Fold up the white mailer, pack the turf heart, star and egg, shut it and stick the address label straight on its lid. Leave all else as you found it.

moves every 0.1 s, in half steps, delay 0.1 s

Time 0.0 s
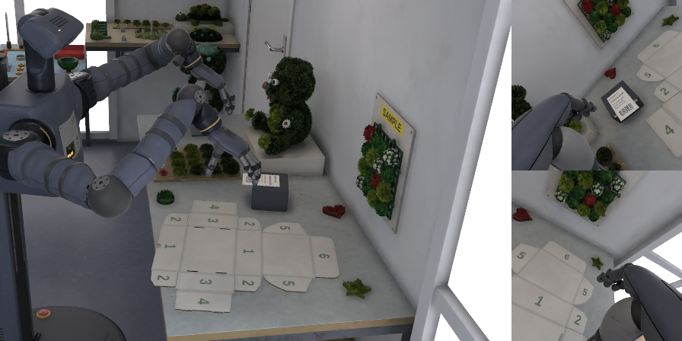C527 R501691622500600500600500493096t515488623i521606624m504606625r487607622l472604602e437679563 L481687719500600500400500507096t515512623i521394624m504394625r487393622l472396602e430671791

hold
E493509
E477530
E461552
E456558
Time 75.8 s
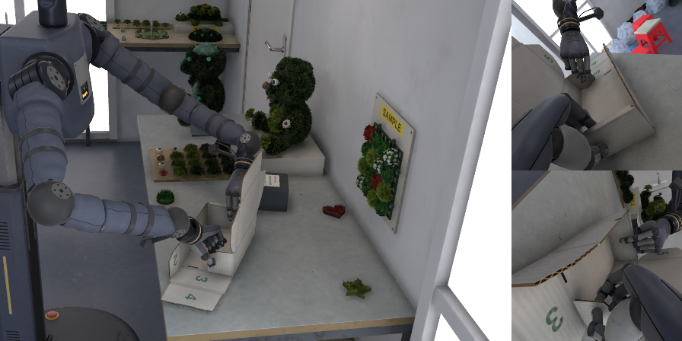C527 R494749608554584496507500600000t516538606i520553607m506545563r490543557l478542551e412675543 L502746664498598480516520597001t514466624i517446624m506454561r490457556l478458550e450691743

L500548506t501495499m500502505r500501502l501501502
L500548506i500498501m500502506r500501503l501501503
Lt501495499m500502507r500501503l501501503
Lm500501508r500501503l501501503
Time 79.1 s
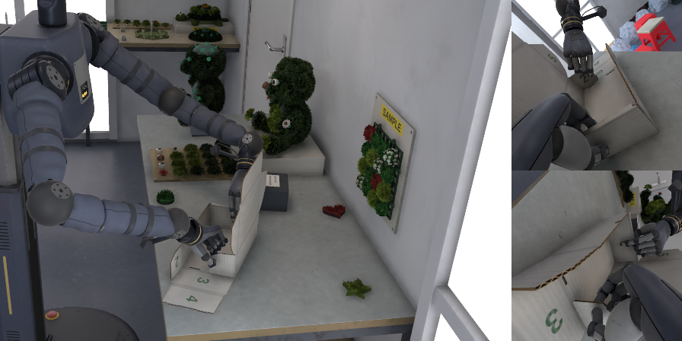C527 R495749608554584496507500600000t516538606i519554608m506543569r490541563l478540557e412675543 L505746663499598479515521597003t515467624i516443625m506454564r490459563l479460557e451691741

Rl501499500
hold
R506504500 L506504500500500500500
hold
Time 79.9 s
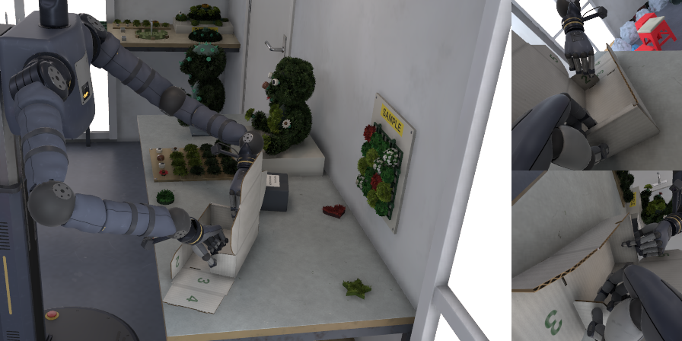C527 R495749608554584496507500600000t517538606i519554608m507543569r490541563l479539557e412675543 L505745663500598479515521597002t515466624i516442625m506456568r490459563l479460557e450692741

R503504497 L491536504503500505500
L484556510506500509500
L483558513506502509500
R506504498m500500502
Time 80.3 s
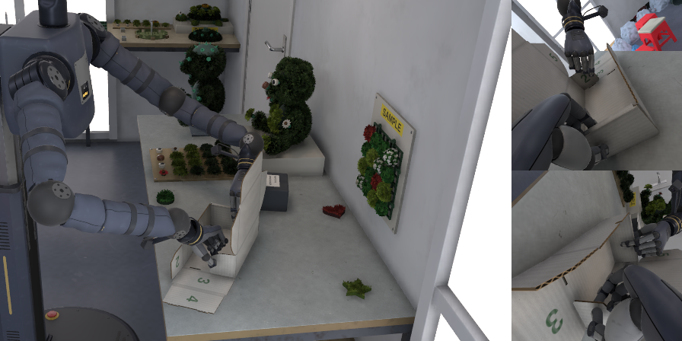C527 R495749607554584496507500600000t517538606i519554608m507543569r490541563l479539557e412675543 L505746662499598479515521597003t515467624i516443625m506454565r490459563l479460557e451692740

hold
R506504500500500500500
hold
hold
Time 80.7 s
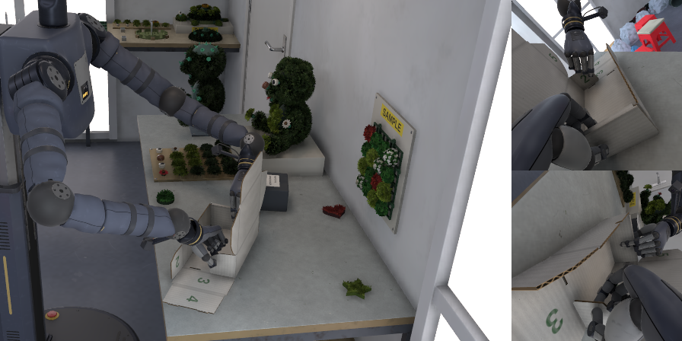C527 R495749607555584496507500600000t517538606i519554608m507543569r490541563l479539557e412675543 L505746662498598479515521597003t515467624i516443625m506454565r490459563l479460557e451692740

R504504501 L504504501500500500500
hold
hold
hold
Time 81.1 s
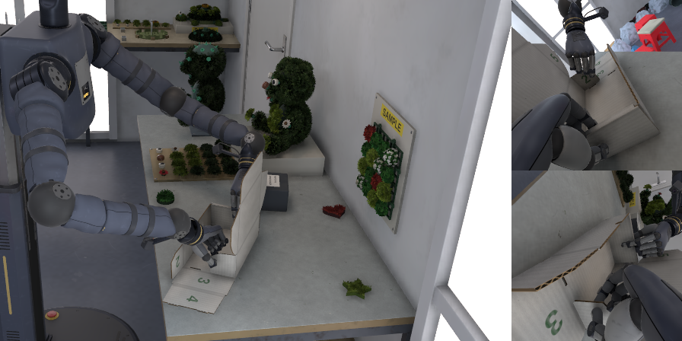C527 R495749608554584496507500600000t517538606i519554608m507543569r490541563l479539557e412675543 L506745663499598479515521597002t515466624i516443625m506456568r490459563l479460557e451692740

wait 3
Ri500499499
Rt500501500m500500501
Rt500499500i500501500m500500501
Rt500497500i500502500m500500501
Rt500496500i500504500m500500501
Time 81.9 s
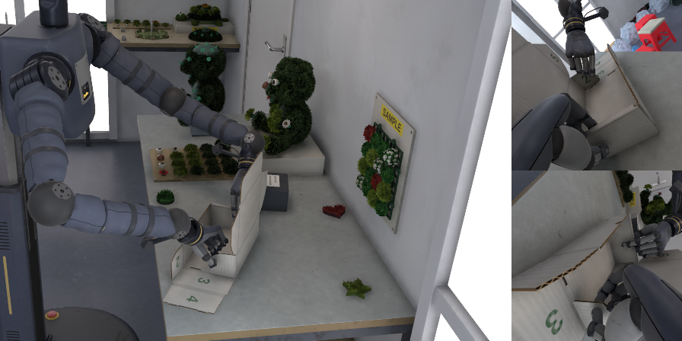C527 R495749608554584496507500600000t517538607i519555608m507543569r490541563l479539557e412675543 L506745663499598479515521597002t515466624i516443625m506456569r490459563l479460557e451692740

Rt500495500i499505500
Rt501493501i499509500m500500503r500500502l500500501
Ri499507500l500500502
Rt501496500m499500504
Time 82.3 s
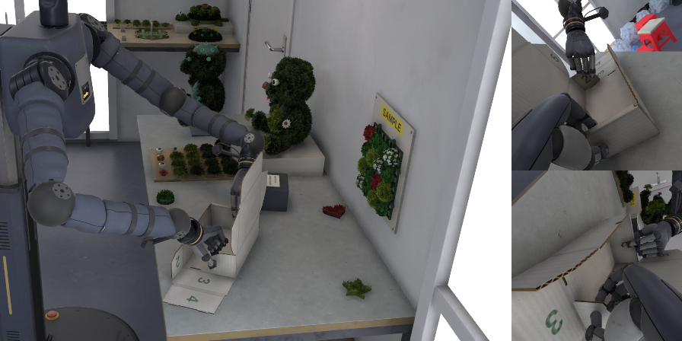C527 R495749608554584496507500600004t517533607i518561608m507543569r490541563l479539557e412675543 L506745663499598479515521597002t515466624i516443625m506456569r490459563l479460557e451692740

R503504497m499501504r500499502l500500502
R503500497501502502500t500497499i500503499m499501505
R500486500502510506500m500501505
R497468503501518512500t499496500i499503500m500501506
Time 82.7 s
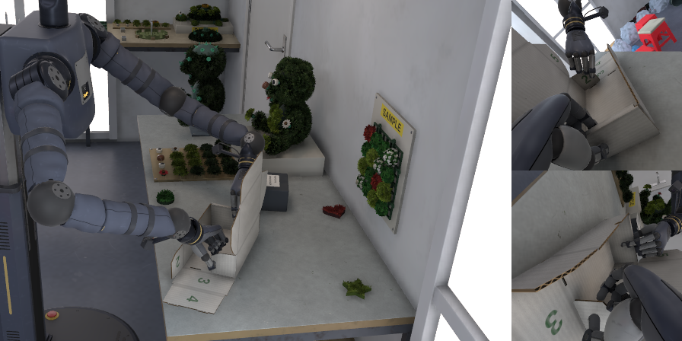C527 R495748608554584496508500600011t518528607i518566608m506543572r491540566l479539559e411674543 L506745663499598479515521597002t515466624i516443625m506456568r490459563l479460557e451692740

R493456506503522518500t499495500i499504500m500500502
R492456508505524519500i499504500m500500499
R494466518506522521500t499494500i499506500
R497478530506518523500t500496500i500504500
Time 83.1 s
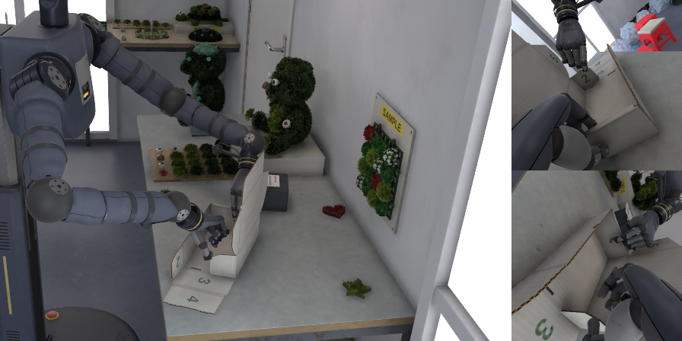C527 R493740609543590490523499597019t517523606i517571607m506544576r491540566l479539560e411671542 L506745662499598479515521597002t515466624i516443625m506456569r490459563l479460557e451692740

R501494543507512527500t499492502i499507502 L500510500
R505506552509508529500t500496500i500504500
R507508552509508527500t499493506i499507506
R505510544508506523500t499497503i499503503
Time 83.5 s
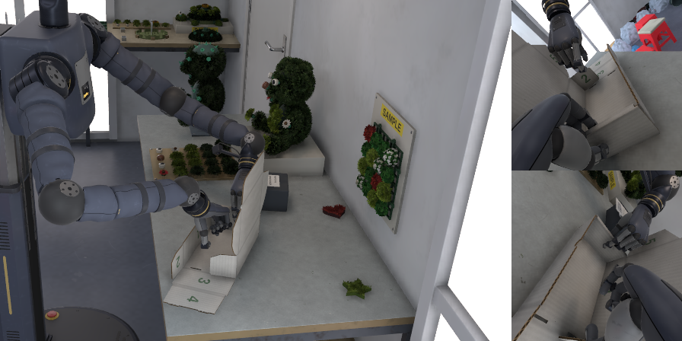C527 R492738617523597492533500594030t516516607i516578609m506544575r491540566l479539560e418675546 L506745662499598479515521597002t515466624i516443625m506456568r490459563l479460557e451692740

R503522528506504517500t499494508i499504508
R503534512504504514500t500497504i500504505
R503538505503504512500t500494509i500506509
R505538503503502512500t500496505i500503504
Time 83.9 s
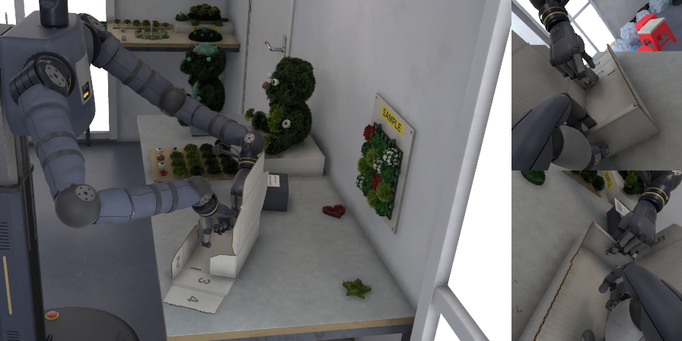C527 R492743624509599496537501593038t515510615i515584616m506544575r491540566l479539560e423680552 L506745662499598479515521597002t515466624i516443625m506456568r490459563l479460557e451692740

R505540503503502512500t500495507i500505507
R503538503503504512500t501497505
R501532502t500498504
R501526498
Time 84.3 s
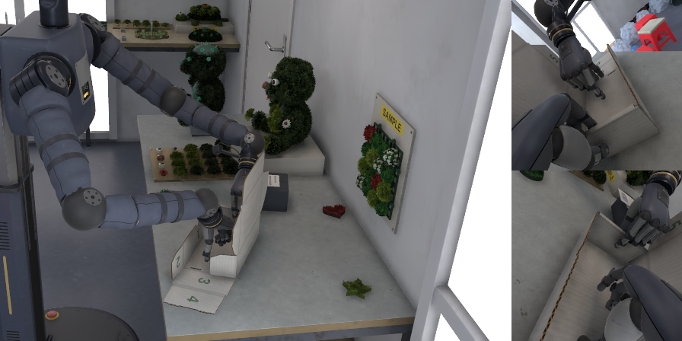C527 R492751625500600498539502592048t515504623i515591625m506544575r491540566l479539560e425684555 L506745662499598479515521597002t515466624i516443625m506456568r490459563l479460557e451692740

R501522496t500499500
R498526494t500499500
R498534492499500502500
R497540490
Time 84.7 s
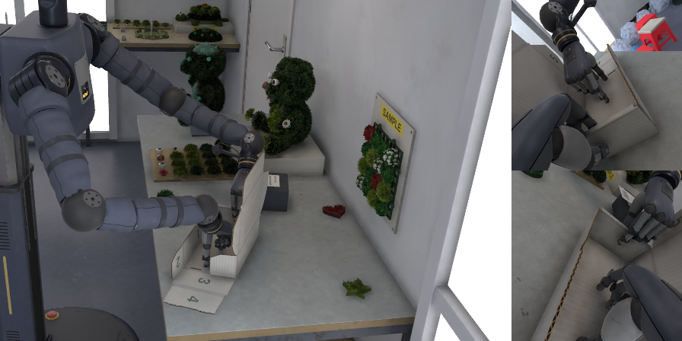C527 R492754625501600500539500592048t516503624i516590625m506544575r491540566l479539560e425685556 L506745662499598479515521597002t515466624i516443625m506456569r490459563l479460557e451691740

R497542490t499500500i499501500
hold
Ri498502500
hold
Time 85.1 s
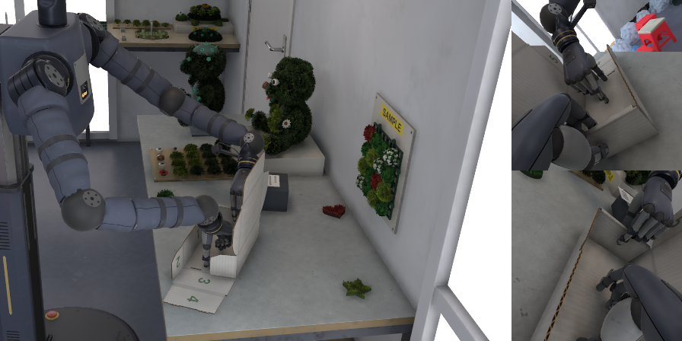C527 R492754625500600501539499592049t516502624i516590625m506544575r491540566l479539560e425685557 L506745663499598479515521597002t515466624i516442625m506456569r490459563l479460557e451691740

Rt498501500 L501510498
Rt498501501 L499508498503504505500t501500500i500498500m500500502r500501501
Ri498503500 L497506497506508507500t500504500i499494501r500500502l500500501
L499506496505508503500t500507500i499491501m500500502r500500502l500500502
L501502498504504501500t500504500i499495500m500500503r500500502
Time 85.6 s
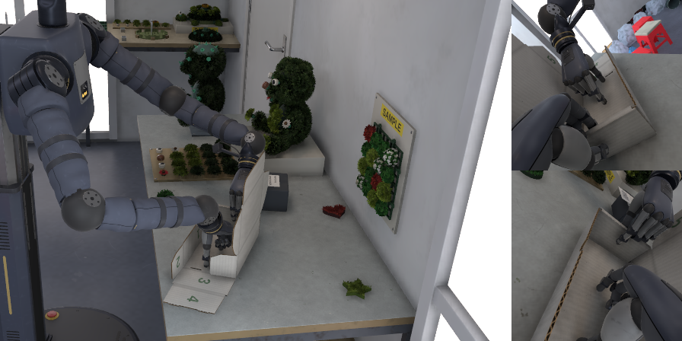C527 R492754625500600500539500592049t516502624i515589625m506544575r491540566l479539560e425685557 L505745663496598480517520596004t515467624i516441625m506456569r490460564l479460558e452691739

Rt498501500 L503480495508498500500t501507500i500493500
Ri498504500 L508456498514494498500t501503500i500497500m500500504l500501501
L518448522512488499500t500510500i500490500
Rt497501500 L528452551506482500500t500503500i500497500
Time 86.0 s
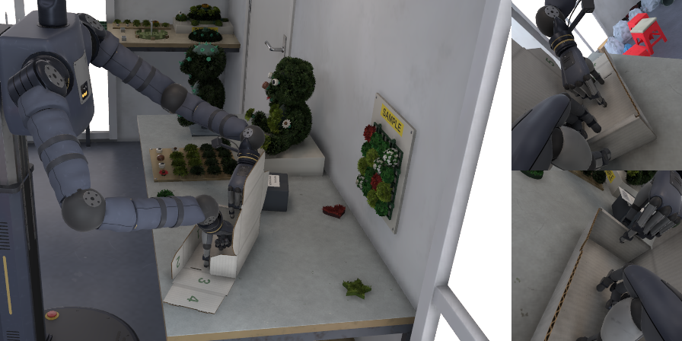C527 R492754625500600500539500592049t516503625i515590625m506544575r491540566l479539560e425685557 L504740663498599487517513598015t515474624i515432625m506456573r490460566l479461559e453688741

L538470577498478501500t500510500i500490500e490484565
L547488587490476503500t500503500i500497500e484492560
L567496576486478502500t500510500i500490500
L586496554484480500500
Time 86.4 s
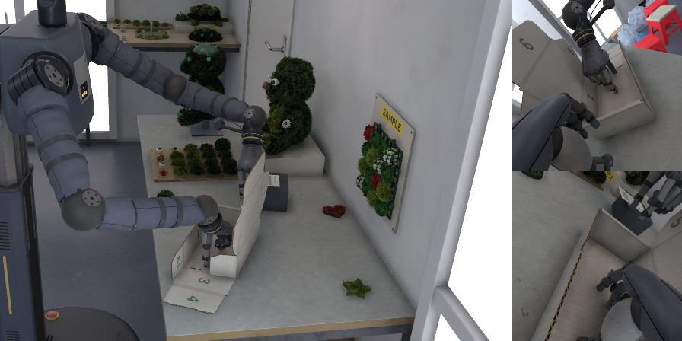C527 R492754625500600500539499592048t515503624i515590626m506544575r491540566l479539560e425685557 L511731678500599486501514599027t515482624i515424626m506456574r490460566l478461560e451685753

Ri498505500 L600498528484482500500
Ri498505499 L599500501485486500500
L570500467487486499500
L533502444491484498500
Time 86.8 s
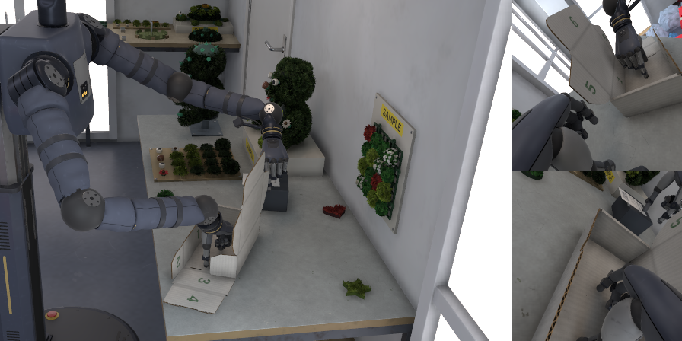C527 R492754625500600501539499592048t515503624i515590626m506544575r491540566l479539560e425685556 L529730685503596473488527596037t515489624i515417625m506456574r490460566l478461560e456682746

Ri498505499 L490504447498486499500
R497542490 L457506462500490500500e467532548
L440506483499492498500e457532567
L433506495501494496500
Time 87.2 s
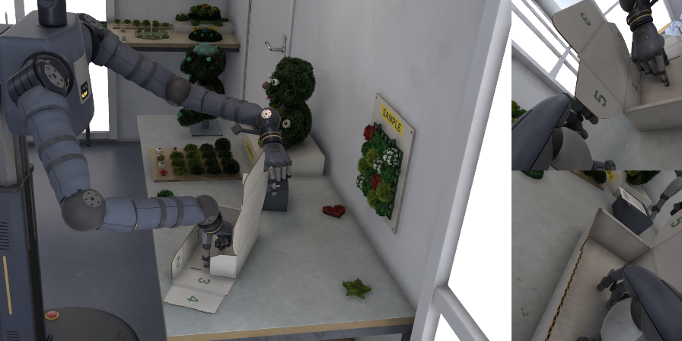C527 R492754625500600500539500592048t515503624i515590625m506544575r491540566l479539560e425685557 L528729675506595470479530593037t515489624i515417625m506456574r490460566l478461560e453686747

Ri499505500 L432506486503488495500
Rt498500500 L438504467502482493500
Ri499506500 L450504451502476493500
L463502444504472493500
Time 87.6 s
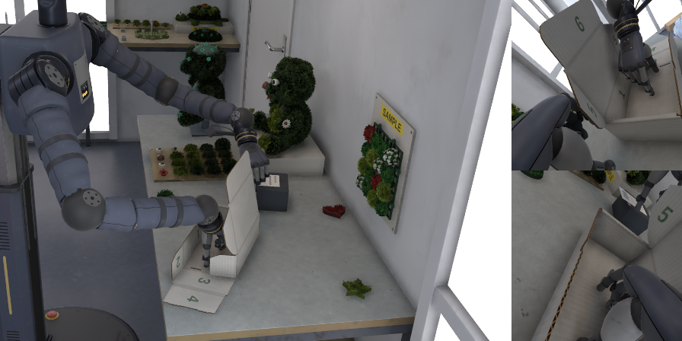C527 R492754625500600500539500592049t515503624i515590625m506544575r491540566l479539560e425685556 L513729673514595473470530591037t515489624i514418625m506456574r490460566l478461560e443691760

L477500442504470491500
L488502447504468491500i501498500
Rt499500500 L501504454504466493500
Ri498506499 L508504459505466495500i500497500
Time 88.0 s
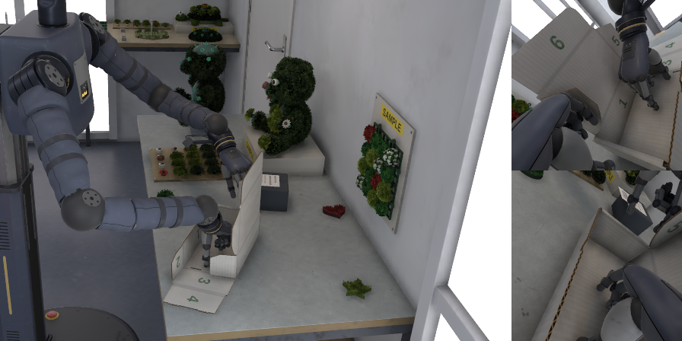C527 R492754625500600500539499592048t515503624i515590626m506544575r491540566l479539560e425685556 L506729662525594479452531582036t515489624i515419625m506456574r490460566l478461560e438697757

L515504461507464494500
Rt500499500 L521504462507464494500
L525506461505464497500i501497500
Ri499506499 L523506467504468499500
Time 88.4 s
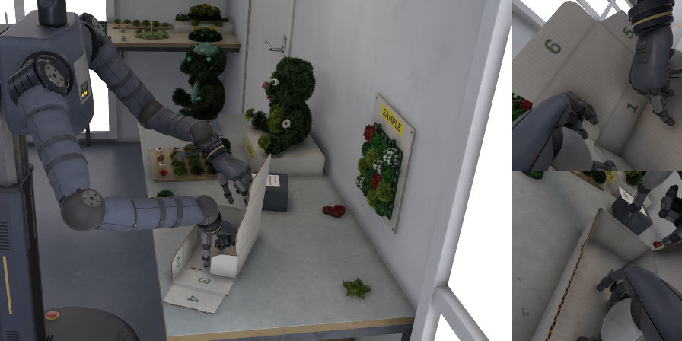C527 R492754625500600500539500592048t515504624i515591626m506544575r491540566l479539560e425685556 L507729655534594490434531568037t515489624i515418625m506456574r490460566l478461560e434707742

Rt501498500 L503506497502488501500
L481504530500508506500i500497500
L468504545499520513500
L462502539501522518500t500502500i500497499
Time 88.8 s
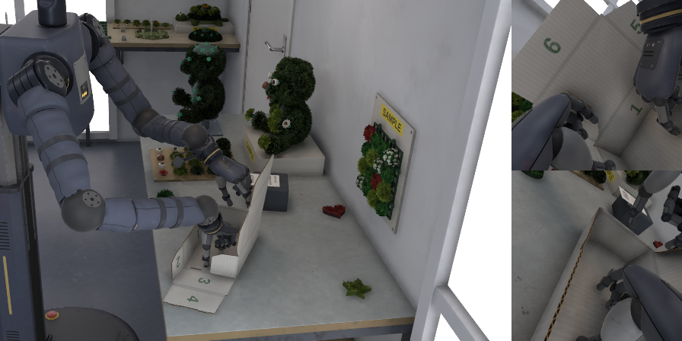C527 R492754625500600500539500592048t516504624i516591625m506544575r491540566l479539560e425685557 L506729654534594494427530561038t515489624i516416626m506456574r490460566l478461560e431709739

Ri498506499 L461502510502520524500i500497499
L464502480506518530500t500502500
Rt501498500 L467502469508514531500i499500500
Rt502498501 L472502470507512527500t500501500
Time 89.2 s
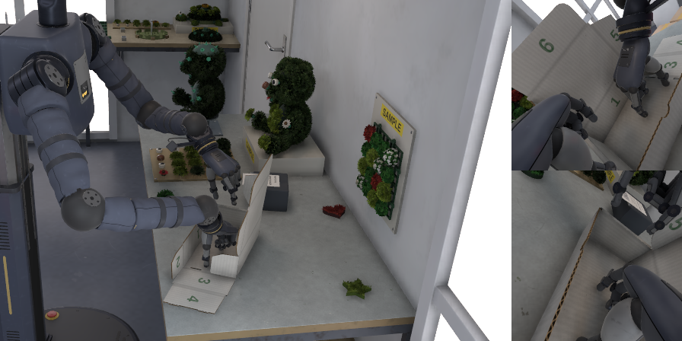C527 R492754625500600500539500592049t516503624i515591625m506544575r491540566l479539560e425685557 L495728658517598491433518572041t515491624i516413625m506456574r490460566l478461560e433706746

L485504481505508517500i500502501
Rt502497501
Ri499502500 L506504498
Ri499502500
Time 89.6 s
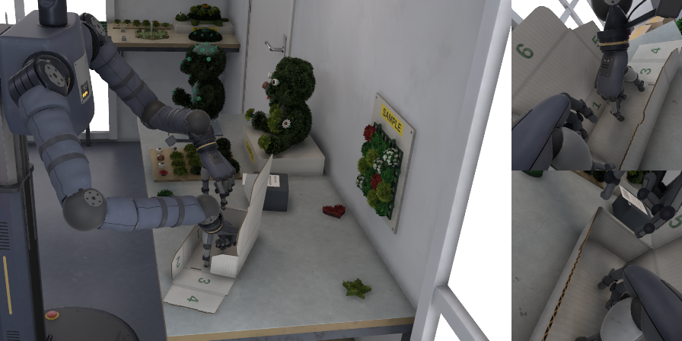C527 R493754625500600499539501592051t517502625i514594625m506544575r491540566l479539560e425685557 L490728654504600494436507576042t515492624i515414625m506456574r490460566l478461560e436705742

Ri499501501
Rt499500500i500496501m500500499r499500499l500500499
Ri501495501m500500498 L510506498
Rt498501500m500500497r500501498l500500498 L512508497
L513508495
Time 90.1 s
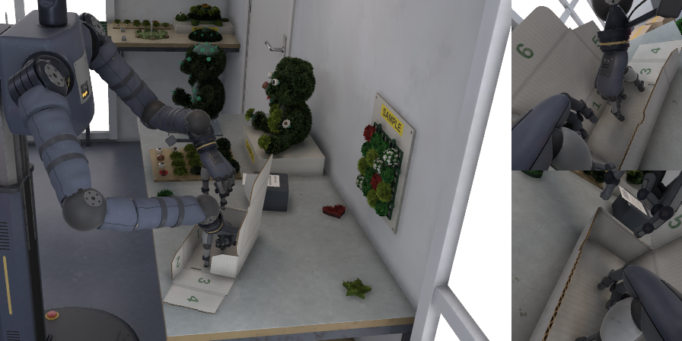C527 R493754625500600500539500592051t517502625i514593625m506544574r490540565l479539559e425685557 L490729654504600494436507576041t515492624i515415626m506456574r490460566l478461560e437705742

hold
hold
hold
R493516487
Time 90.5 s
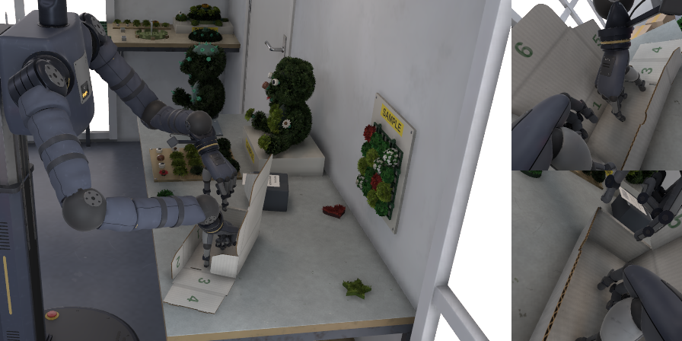C527 R493754626500600500540500592051t517502625i515593625m506544572r490541564l479539558e425685557 L491729654504600494436507576041t515492624i515415626m506456574r490460566l478461560e437704742

R493486487
R497448490500500500500r500500499
R497414495501502498500e496458470 L501500498t500503500i500497500
R483414490501508498500t500499500i500502500m500500503r500499502l500500502 L508508490504500501500
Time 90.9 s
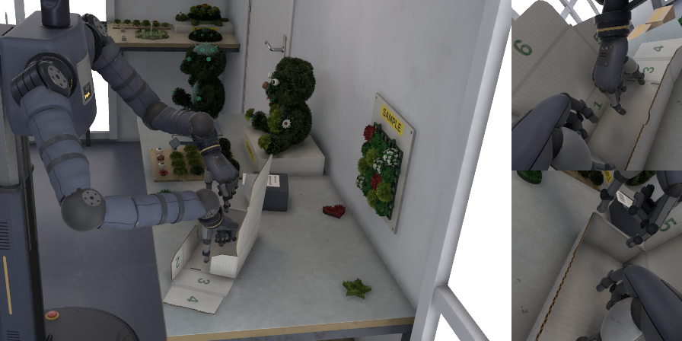C527 R492747623499600499540501592048t515503625i515589626m506544572r490541564l479539558e424683554 L492730653503600494436506576041t515492624i515415626m506456574r490460566l478461560e437705742

R485450489500508500500t500501500i500501500m500500502 L512512489t500502500
Rm500500501r500500501l501500500
Rt500501500i500499500m500500498r500501499
hold
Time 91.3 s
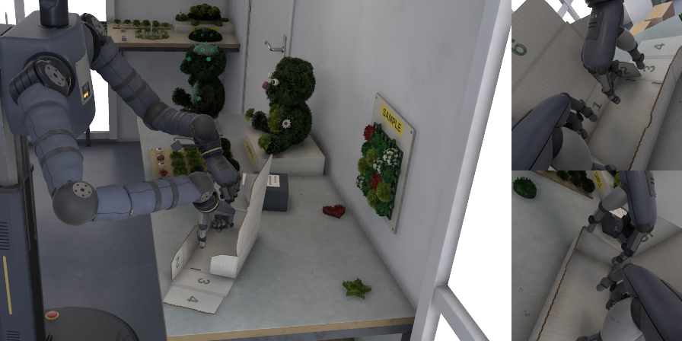C527 R490737622500600499543501590048t515504625i515590626m506544573r490540565l479539559e422676549 L494731651503600496436505577045t515494624i515412626m506456574r490460566l478461560e438704739

Rr500500499l500500499
hold
hold
R487488489500510500500 L510516489502500501500t500502500i500498500
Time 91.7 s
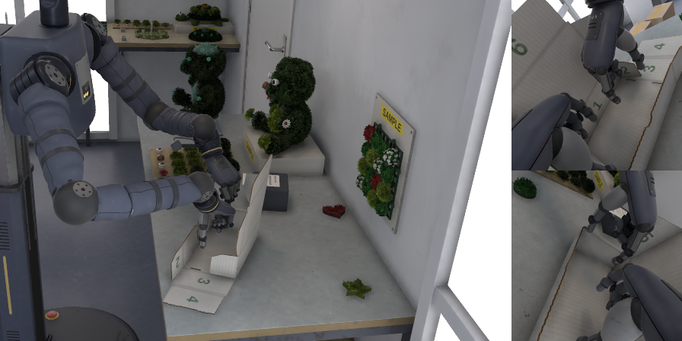C527 R490737622500600499543501590047t515504625i515589626m506544572r491540564l479539558e422676549 L494731652503600496436505576045t515494624i515412626m506456574r490460566l478461560e438704739

R472476480500520500500 L518532483505500505500t500503500i500497500
R465472476502524499500 L519536479507500504500
R463472477502524499500r499500499 L517540479507500504500i500499500
R460476471500528500500 L511554487
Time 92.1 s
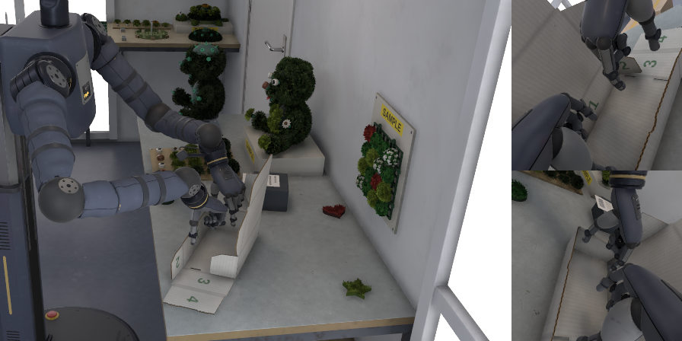C527 R484732618500600500556500583047t515504625i515589626m506544572r491540564l479539558e416672544 L497737648500600500436500577049t515497624i515409626m506456574r490460566l478461560e440703734

R455482468500532500500 L505566497
R453488469500534500500 L499564502
R453490469500536500500 L497550503
R455496470500536500500 L497538503
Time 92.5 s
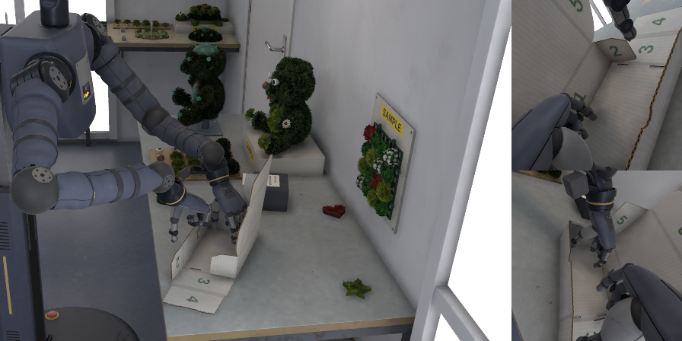C527 R474729611500600500574500567047t515504625i515589626m506544572r490540563l479539557e405664537 L498751647499600501436498576049t515497624i515409626m506456574r490460566l478461560e439705731

R461500475500534500500 L499530502
R464506480501534502500 L497530505
R467510484501536502500 L496540507
R469514485500536502500 L496540507
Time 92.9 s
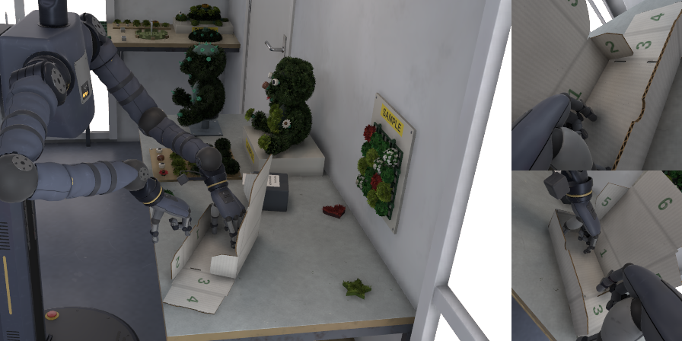C527 R465728606500600500589500545047t515504625i515589626m506544572r490540563l479539557e397657534 L498754647501600499436501577048t515497624i515411626m506456574r490460566l478461560e437706731

R471516485500536500500 Li501497500
R474516486500536500500
R474516488501536502500
R472516487501536502500 Li501496500
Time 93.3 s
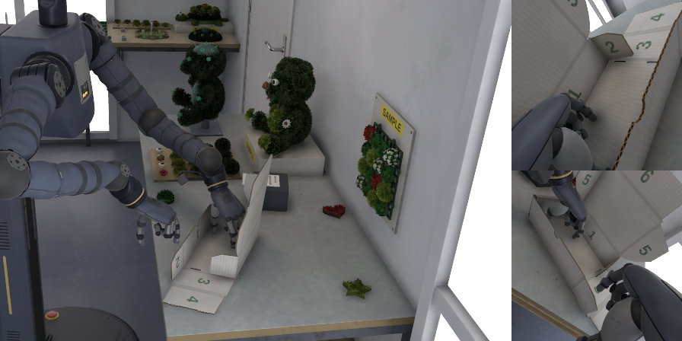C527 R457731603501600500598499519047t515504625i515589626m506544572r490540563l479539557e393655533 L498754647501600499436501577049t515497624i514411625m506456574r490460566l478461560e437706731

R474516488501532502500
R488512493498520501500
Lt500499501i501495500
R506502498501500502500 Li502495500
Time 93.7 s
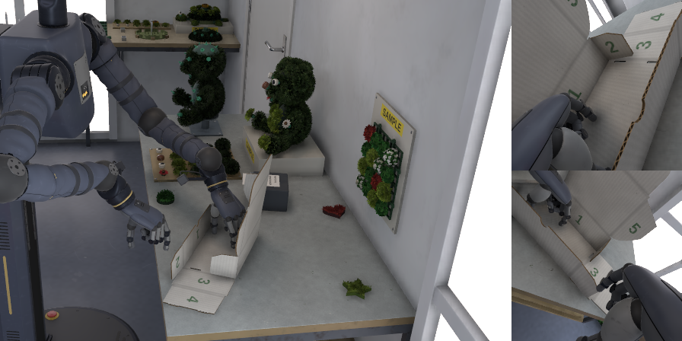C527 R452734601501600500600499499047t515504625i515589626m506544572r490540563l479539557e392657534 L498754647501600499436501577049t515497624i514411625m506456574r490460566l478461560e437706731

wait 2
Li502494500
hold
R508502498
R509504496
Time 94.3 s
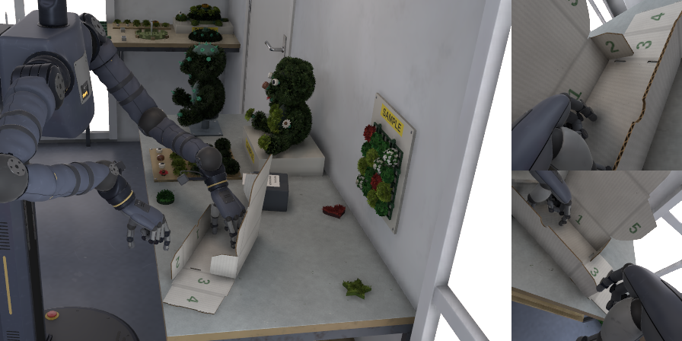C527 R452733601500600500600500500047t515504625i515589626m506544572r490540563l479539557e392657534 L498753647501600500435501576048t515497625i515411626m506456574r490460566l478461560e437706731

L496542507t500498500i501501500m500500499l500500499
Lt500493500i500507500m500500497r500500498l501499498
R506502498 Lt500489500i500511500r500500497l501500497
Lt501490500i501509500m500500497l501499497
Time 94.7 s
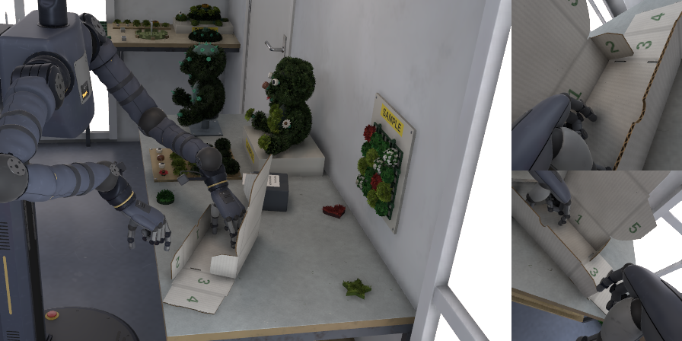C527 R453734601500600500600500500047t515504625i515589626m506544572r490540563l479539557e392657534 L498754647501600499436501576049t515498624i514411625m506456573r490460565l479461559e437706730

R506508500 Lt501492500i501504500m500500497r500500497
R508530500 Lt501494501i501503501m500500497r500500497l500500498
R512550497 Lt501495501i501502501m500500497l500500498
R527548493 Lt501496501i501501501m500500499r500499499
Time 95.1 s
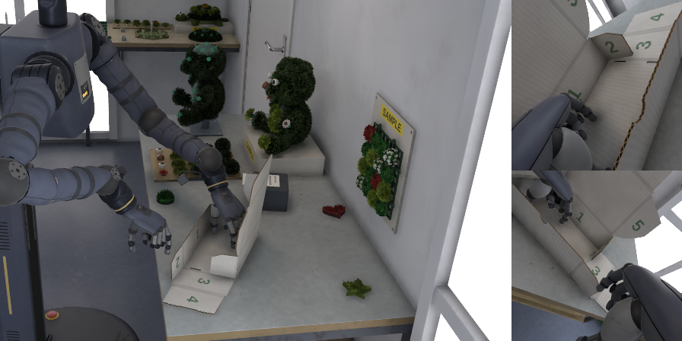C527 R453738601500600500600500500047t515504625i515589626m506544572r490540563l479539557e392659534 L498754647501600499436501577049t515498624i514411625m506456569r490460561l479460556e437706730

R542536493 Lt500497500m500500501r500499501l500500501
R555518496 Li501500500m500500502
R561504503 Lt500498500m500500502r500500502l500500502
R561498513 Lm500500502
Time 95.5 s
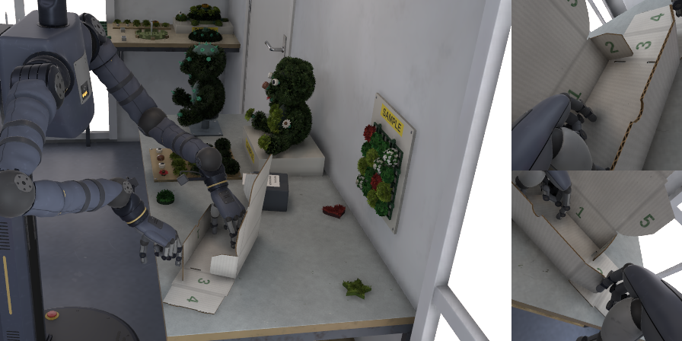C527 R462744600500600500600500500047t515504625i515588626m506544572r490540563l479539557e394667536 L498754647501600499436501577049t515498624i514411625m506456569r490459562l479460556e437706731

R556498525e534538520 Li501500501m500500502r500501502l500500501
R545500538t500499500i500504499m500500503r500500502l500500502e538542525 Ll501500501
R533500549 Lm500500501
R518500555i500504499 Li501499500m500500501
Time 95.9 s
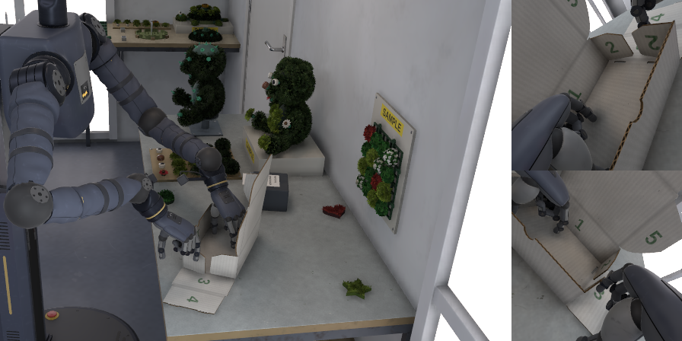C527 R472743607500600500600500500048t515504625i515589626m506544573r490540564l478539558e401675541 L498754647501600499436501577049t514498624i514412625m506456572r490460564l479460557e437706731

R506502554r500500501 Lr500500501l500500501
R493504551r500500501
R481506548500500500500
R477508539
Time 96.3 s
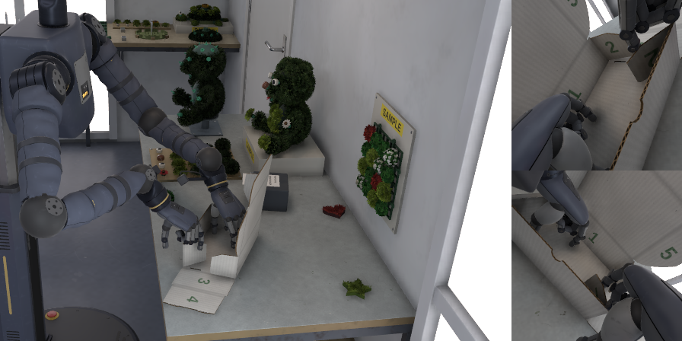C527 R471743618500600500600500500050t515503625i514592625m506544575r490540566l478539559e406685548 L498754647501600499436501577049t515498624i514411625m506456572r490460565l479460558e437706731

R481506523
R506500490i501499500
R527496460i501498501
R538492441501496502500
